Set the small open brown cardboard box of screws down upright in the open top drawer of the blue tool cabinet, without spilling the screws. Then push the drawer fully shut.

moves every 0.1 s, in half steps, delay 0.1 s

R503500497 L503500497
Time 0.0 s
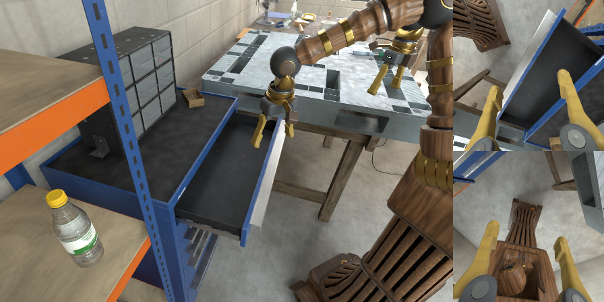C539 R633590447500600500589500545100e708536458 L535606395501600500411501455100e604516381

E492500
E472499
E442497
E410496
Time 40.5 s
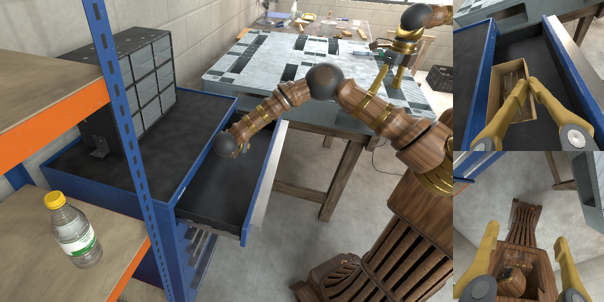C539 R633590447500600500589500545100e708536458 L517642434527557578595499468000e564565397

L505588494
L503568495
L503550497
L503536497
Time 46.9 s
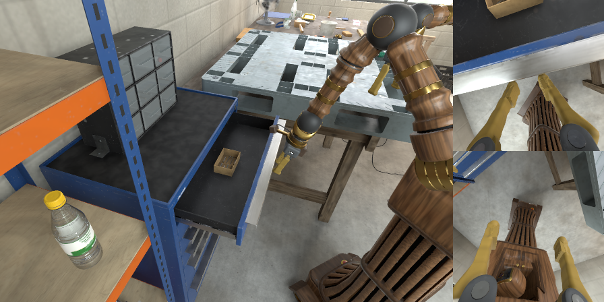C539 R633590446500600500589500545100e708536458 L549654420472596509532501595036e590531394

L397498533e364570428
L397498533e386580446
L397498531e406586463
L397498533e421590477
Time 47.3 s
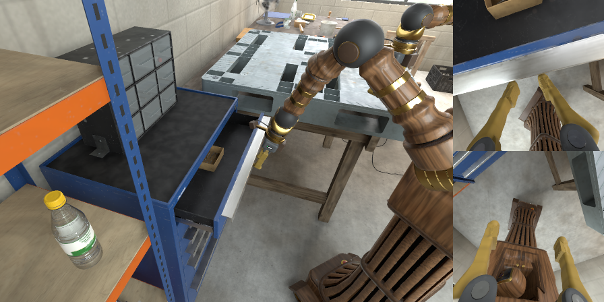C539 R633590446500600500589500545100e708536458 L532654426472595509532500595036e569537380

L402498529e434592492
L408498527e447590504
L421498523e460584513
L436498516
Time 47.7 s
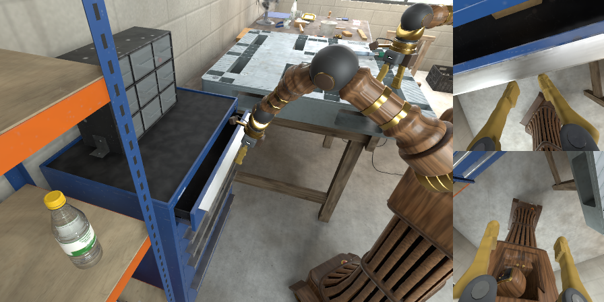C539 R633590446500600500589500545100e708536458 L515654432472595509532500595036e558548375

L451496511
L461496508
L469496508
L474496504
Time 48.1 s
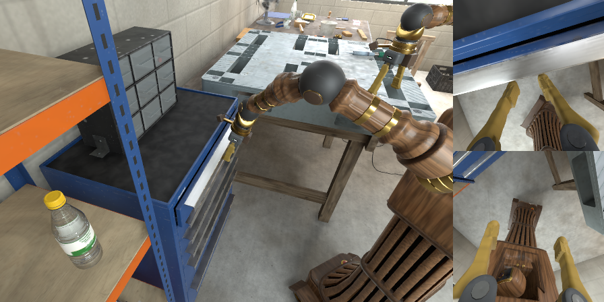C539 R633590447500600500589500545100e708536458 L505654435472596510532500595036e554555374

L488498502501500502500
hold
L501496497
hold
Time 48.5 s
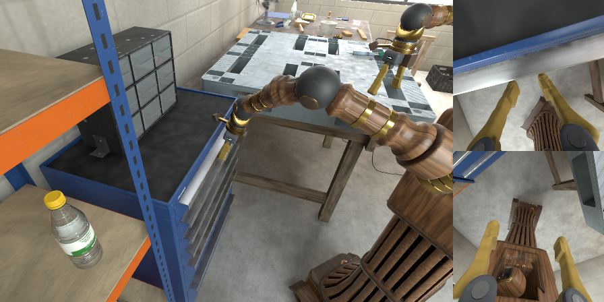C539 R633590447500600500589500545100e708536458 L501654436472595510533500595036e553557375

hold
hold
L510496493
L522496489501500502540
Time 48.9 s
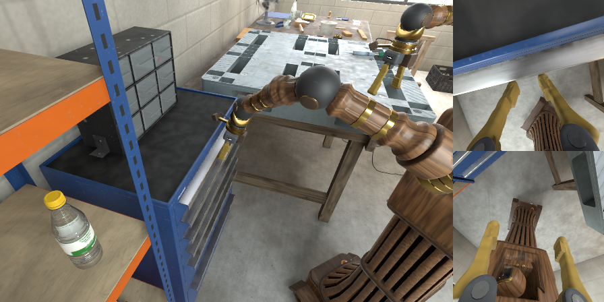C539 R633590447500600500589500545100e708536458 L501654436471595510532500595036e553557375

L541494483501500502540
L560488477500500500540
L579474471500500500540
L588462468500500500531
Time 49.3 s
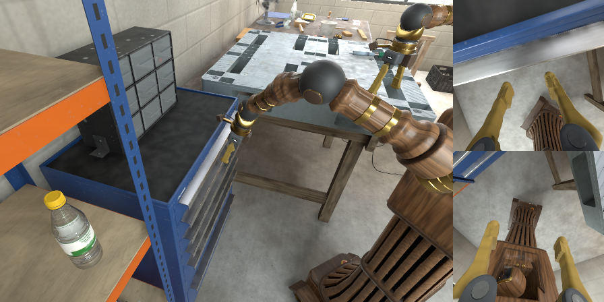C539 R633590447500600500589500545100e708536458 L506654435471595510533499595069e555553374

L586454468
L575454472
L556464478498500501500
L539474483
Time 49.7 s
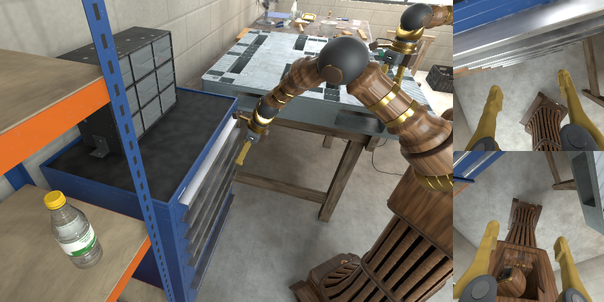C539 R633590447500600500589500545100e708536458 L520647430471595511533499595100e562540372

L522486489
hold
hold
hold
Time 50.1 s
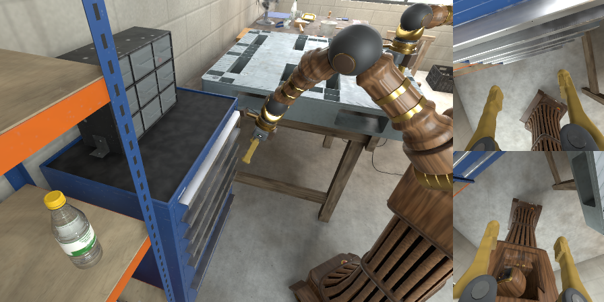C539 R633590447500600500589500545100e708536458 L525644428471595510532500595100e565536371

hold
hold
hold
L505498494
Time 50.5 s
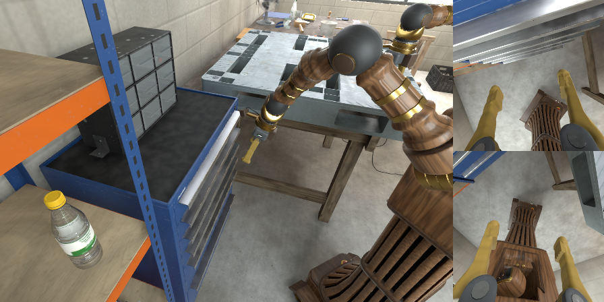C539 R633590446500600500589500545100e708536458 L525644428471595510532500595100e565536371

hold
hold
hold
hold
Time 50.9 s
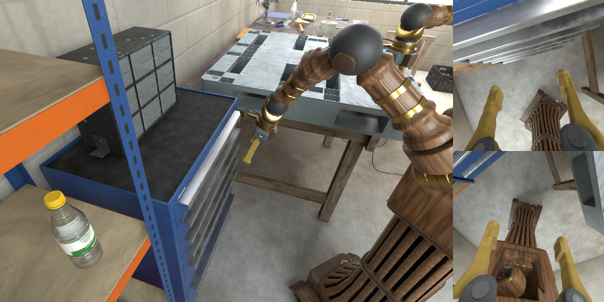C539 R633590447500600500589500545100e708536458 L525644428471595510532500595100e565536371

hold
hold
hold
hold
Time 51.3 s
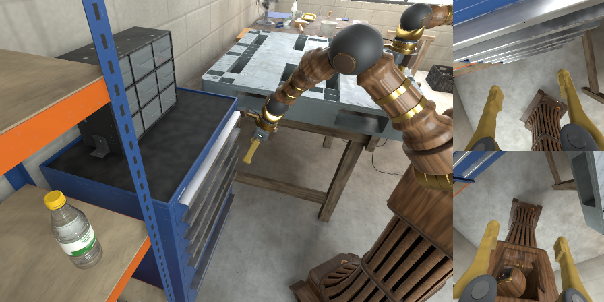C539 R633590447500600500589500545100e708536458 L525644428471595510532500595100e565536371

hold
hold
hold
hold
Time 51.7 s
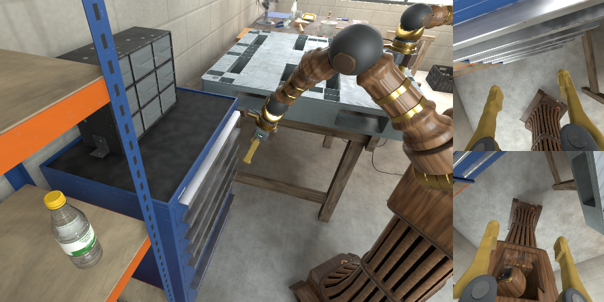C539 R633590447500600500589500545100e708536458 L525644428471595510532500595100e565536371

hold
hold
hold
hold
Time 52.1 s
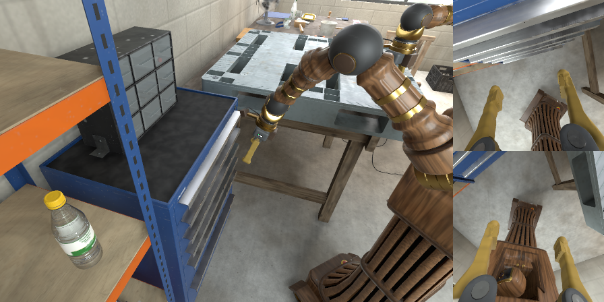C539 R633590447500600500589500545100e708536458 L525644428471595510532500595100e565536371

done
